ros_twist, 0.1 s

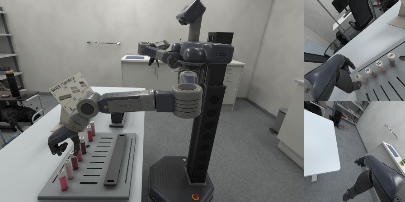R 222 -670 266, 0 0 -100, 77 -64 0, 96, tips 15 -12 123, 21 106 124, 4 106 125, -13 107 122, -28 104 102. L 577 473 133, 0 -1 -100, -100 -1 0, 26, tips 15 -18 124, 15 -75 125, 7 -43 74, -10 -40 66, -21 -39 59. Base. Camera 288 955 550, -3 -92 -38, -100 2 4

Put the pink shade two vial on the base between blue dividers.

right_twist: {linear: {x: 0.000, y: 0.000, z: 0.000}, angular: {x: 0.00, y: 0.00, z: 0.00}}
right_gripper: {position: 0.096}
right_thumb: {thumb_x: 0.000, thumb_y: 0.000, thumb_z: 0.000}
right_index: {index_x: 0.000, index_y: 0.000, index_z: 0.000}
right_middle: {middle_x: 0.000, middle_y: 0.000, middle_z: 0.000}
right_ring: {ring_x: 0.000, ring_y: 0.000, ring_z: 0.000}
right_little: {little_x: 0.000, little_y: 0.000, little_z: 0.000}
left_twist: {linear: {x: 0.004, y: 0.042, z: -0.043}, angular: {x: 0.00, y: 0.00, z: 0.00}}
left_gripper: {position: 0.026}
left_thumb: {thumb_x: 0.000, thumb_y: 0.000, thumb_z: 0.000}
left_index: {index_x: 0.000, index_y: 0.000, index_z: 0.000}
left_middle: {middle_x: 0.000, middle_y: 0.000, middle_z: 0.000}
left_ring: {ring_x: 0.000, ring_y: 0.000, ring_z: 0.000}
left_little: {little_x: 0.000, little_y: 0.000, little_z: 0.000}
cmd_vel: {linear: {x: 0.000, y: 0.000}, angular: {z: 0.00}}
